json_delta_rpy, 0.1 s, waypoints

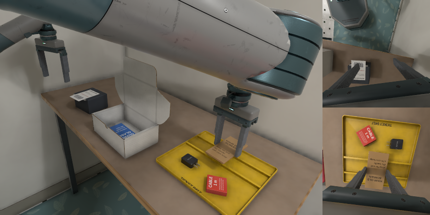R 665 -479 60, 0 0 -100, 38 92 0, 71. L 650 313 164, 0 0 -100, 0 100 0, 128. Base. Camera 33 -536 502, 80 40 -46, 46 -89 4

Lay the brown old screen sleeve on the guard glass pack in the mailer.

{"right": {"position": {"x": 0.1, "y": 0.2, "z": 12.3}, "rotation": {"roll": -0.2, "pitch": 0.3, "yaw": -0.5}, "grip": 0.48}, "left": {"position": {"x": 0.1, "y": -0.1, "z": -0.1}, "rotation": {"roll": 0.0, "pitch": -0.1, "yaw": 0.0}}, "base": {"forward": 0.2, "left": 0.1, "turn_left": 0.0}}
